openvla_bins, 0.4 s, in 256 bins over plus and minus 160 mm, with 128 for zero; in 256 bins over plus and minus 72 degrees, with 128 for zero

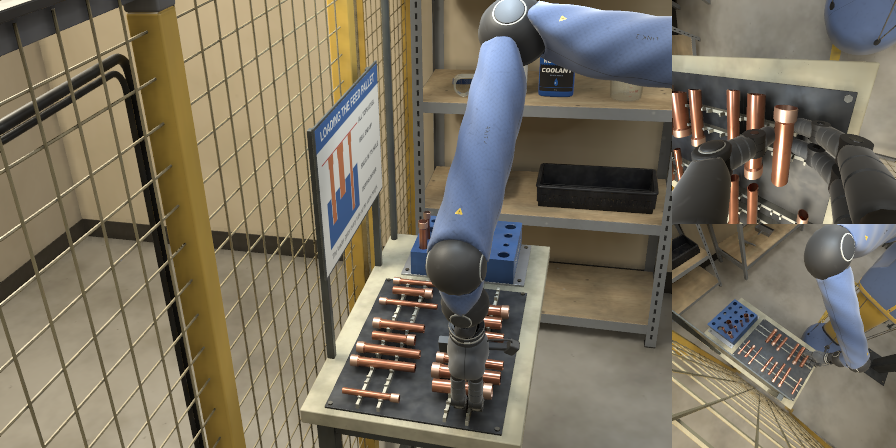R 249 301 1435, 16 66 73, -21 75 -63, 19, tips 0 -21 176, 15 20 177, -15 19 178. Base. Camera 976, -7 -89 -46

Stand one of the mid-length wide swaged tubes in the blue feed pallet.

126 99 112 127 129 133 7 128 127 128 128 128 128 128 128 128 128 128 128
